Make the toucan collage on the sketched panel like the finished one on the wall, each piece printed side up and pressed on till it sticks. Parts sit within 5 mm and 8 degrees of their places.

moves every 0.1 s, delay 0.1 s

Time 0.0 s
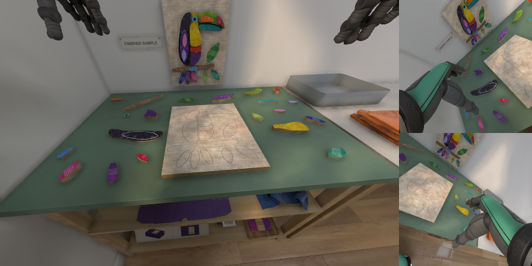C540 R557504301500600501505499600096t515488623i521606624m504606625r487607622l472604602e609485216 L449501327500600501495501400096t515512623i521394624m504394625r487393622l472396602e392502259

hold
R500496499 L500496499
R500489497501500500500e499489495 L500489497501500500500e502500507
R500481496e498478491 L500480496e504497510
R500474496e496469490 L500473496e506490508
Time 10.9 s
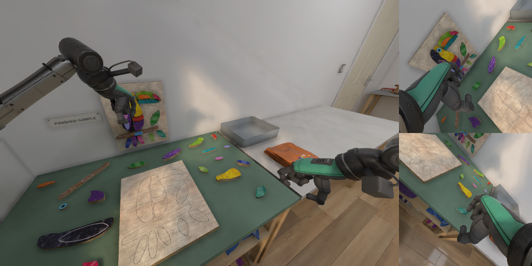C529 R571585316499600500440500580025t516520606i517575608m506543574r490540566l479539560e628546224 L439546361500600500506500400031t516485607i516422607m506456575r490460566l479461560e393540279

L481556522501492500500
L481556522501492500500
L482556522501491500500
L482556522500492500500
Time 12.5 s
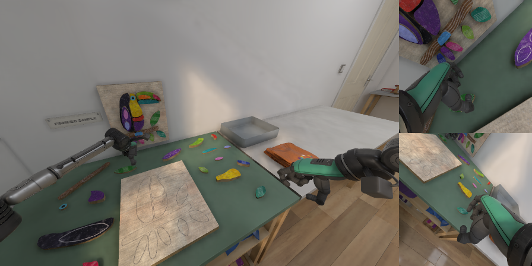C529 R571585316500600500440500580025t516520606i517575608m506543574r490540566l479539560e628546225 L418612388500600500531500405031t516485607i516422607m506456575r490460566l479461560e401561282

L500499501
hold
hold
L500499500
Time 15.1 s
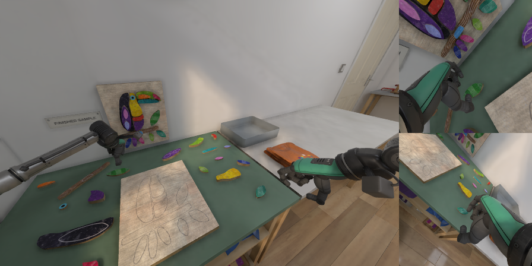C529 R571585316500600500440500580025t516520606i517575608m506543574r490540566l479539560e628546224 L408602374484599495530500405031t516485607i516422607m506456575r490460566l479461560e390556273

L480521500499501505500
L484516499
L491509499500500501500
hold
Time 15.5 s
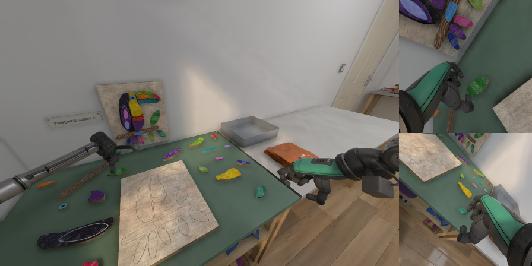C529 R571585316500600500440500580025t516520606i517575608m506543574r490540566l479539560e628546224 L399611374475597493529500404031t516485607i516422607m506456575r490460566l479461560e390558273

hold
L500499500
L500501500
L501508501500499500500
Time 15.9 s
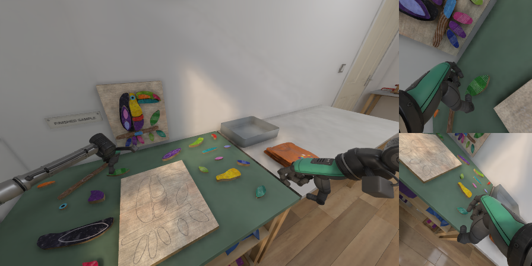C529 R571585316499600500440500580025t516520606i517575608m506543574r490540566l479539560e628546224 L398612374475596492529500404031t516485607i516422607m506456575r490460566l479461560e390559273

L503516501500498500500e504502503
L503519500
L501516500
L500513500
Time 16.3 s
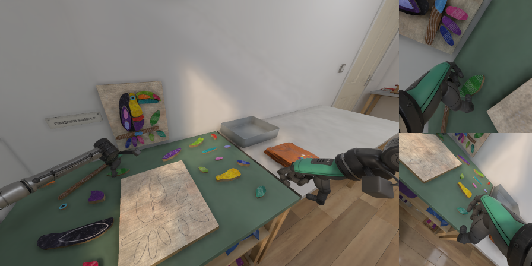C529 R571585316500600500440500580025t516520606i517575608m506543574r490540566l479539560e628546224 L399618374475596492531500405031t516485607i516422607m506456575r490460566l479461560e392560274

L500508500
L500504500
hold
hold
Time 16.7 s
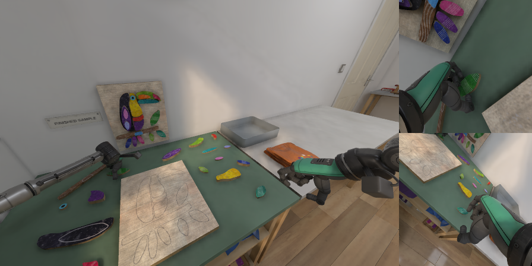C529 R571585316500600500440500580025t516520606i517575608m506543574r490540566l479539560e628546224 L399621374475596492531500405031t516485607i516422607m506456575r490460566l479461560e392561274

hold
hold
L500501499
Li500499501
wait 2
L500503500
L500504500
L500504499
hold
Li500500501
hold
Lt500498500i500503501
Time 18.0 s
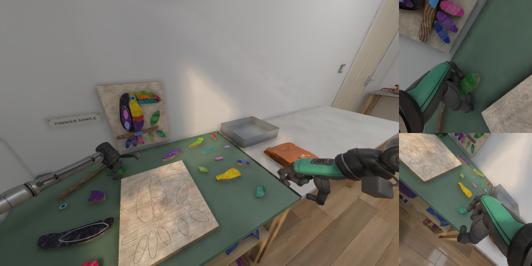C529 R571585316499600500440500580025t516520606i517575608m506543574r490540566l479539560e628546225 L399622374475597492531501405031t516484607i516421607m506456575r490460566l479461560e392561274

Lt501492500i501509501
Li501505500
Lt500497499m500500498r500500499l500500499
Lt500498499i500503499m500500497r500500497l501500497
Lm500500497
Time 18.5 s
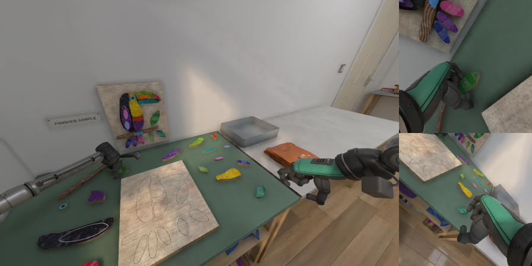C529 R571585316499600500440500580025t516520606i517575608m506543574r490540566l479539560e628546225 L399622374475597492531501405023t516479607i516425607m506456574r490460566l479461559e392561274

Lm500500497r500500497l501500497
Lm500500497r500500497l500500498
L500502499t500498499i500504500m500500497r500500497l500500498
L500495499m500500497r500500497l500500498
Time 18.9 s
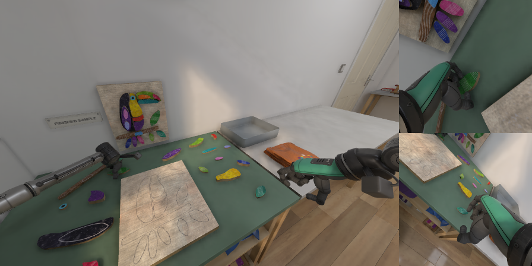C529 R571585316499600500440500580025t516520606i517575608m506543574r490540566l479539560e628546225 L399622374475597492531500405023t516479606i517426606m506456570r490460562l479461556e392561274

L502487499500501500500m500500497l500499498
L510479500500505500500t501497500m500500497r500499498
L521477500500511500500t501498500i500502500r499498499
L537480500500522499500m500500501r499499500
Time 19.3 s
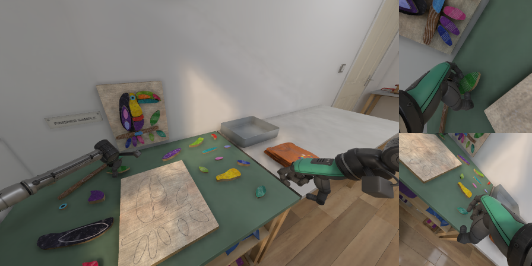C529 R571585316500600500440500580025t516520606i517575608m506543574r490540566l479539560e628546224 L401617374475597493528500404023t516479606i517427607m506456566r490460559l479460553e391560273

L549486499500532499500r500499501l500500501
L556490496499537500500e496495497
L559492493499539500500e498495499
L560493489500539499500
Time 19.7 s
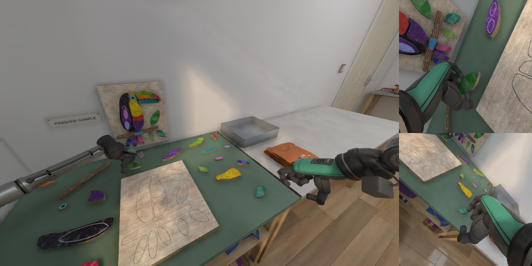C529 R571585316500600500440500580025t516520606i517575608m506543574r490540566l479539560e628546224 L419611373474596503488500401023t517479606i516426607m506456567r490458559l478460554e390558272

L560493485500539499500t500497499i501503499
L558494480500539499500i501504499
L557494477499539499500t500496499m500500499l500500499
L555496473499539499500i500504499m500500498r499500499
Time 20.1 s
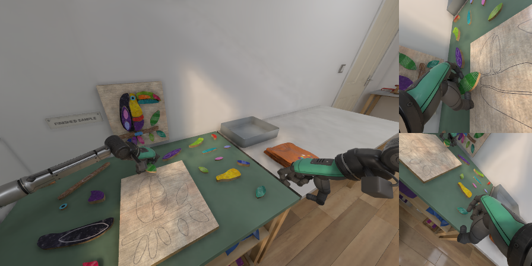C529 R571585316500600500440500580025t516520606i517575608m506543574r490540566l479539560e628546225 L444608368479596517437500422023t517479606i517427607m506456567r490458559l478460554e390558272

L554496471499540499500r499500498l500499499
L550498467499540499500e507502507
L546499466499539498500m500500499l501499499e508503508
L539500467500535499500
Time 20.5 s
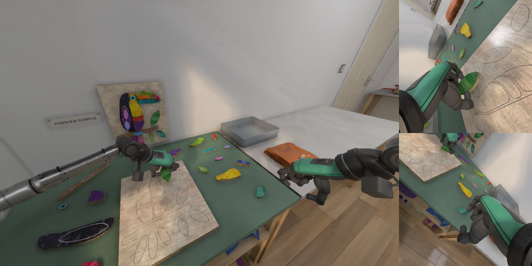C529 R571585316500600500440500580025t516520606i517575608m506543574r490540566l479539560e628546224 L466607356491596525405499468022t517479606i517427607m506456565r489458558l478459553e392559275

L533502470499530499500
L524506477499522499500
L517510485499513499500
L509507492499506500500t500498500i501503499
